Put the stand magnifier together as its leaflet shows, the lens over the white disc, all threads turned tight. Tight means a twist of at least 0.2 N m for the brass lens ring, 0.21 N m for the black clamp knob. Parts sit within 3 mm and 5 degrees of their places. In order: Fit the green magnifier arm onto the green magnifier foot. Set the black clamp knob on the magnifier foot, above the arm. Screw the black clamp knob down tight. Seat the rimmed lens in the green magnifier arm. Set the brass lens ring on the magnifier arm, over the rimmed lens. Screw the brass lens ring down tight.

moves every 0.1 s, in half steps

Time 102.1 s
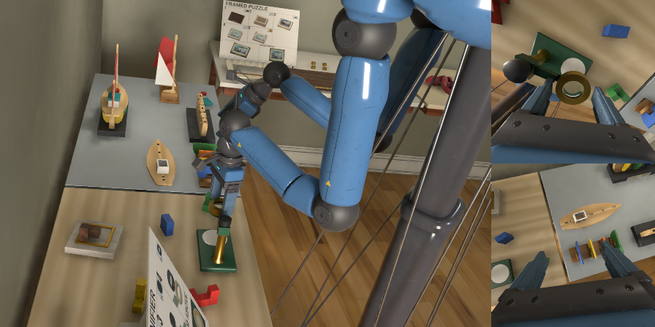C529 R509669599445583511499486599094e615646574 L516692531500600501448500586069e572645475

L500500500498384501500
L500500500500386500500
L500500500500386500500
L502500499500386500500
L500500500500384500500
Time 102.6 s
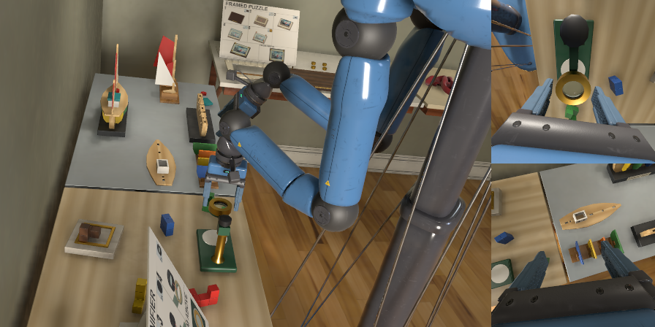C529 R509669599445583511499486599094e615646574 L516692531500600500400500492069e572645475

L500498500500384500500
L500498500500384500500
L500500500500386500500
L500500500500386500500
L500500500500386500500
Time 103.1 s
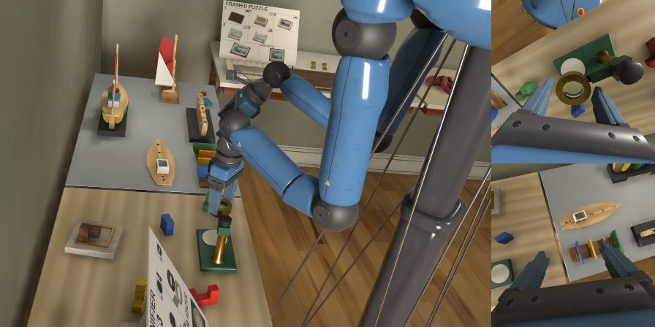C529 R509669599445583511499486599094e615646574 L516692531500600500463500407069e571646475

L500500500500384500500
L500500500500384500500
L500498500500386500500
L502498499500386500500
L500500500501384502500
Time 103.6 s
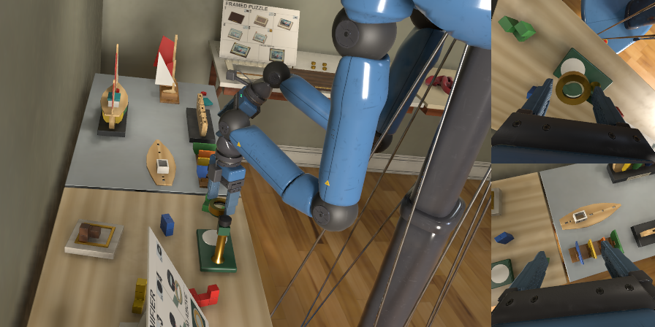C529 R509669599445583511499486599094e615646574 L516692531501600500567499426069e571646475

L500500500501384502500
L502500499500386500500
L500500500500386500500
L500498500500384500500
L500498500500392500500
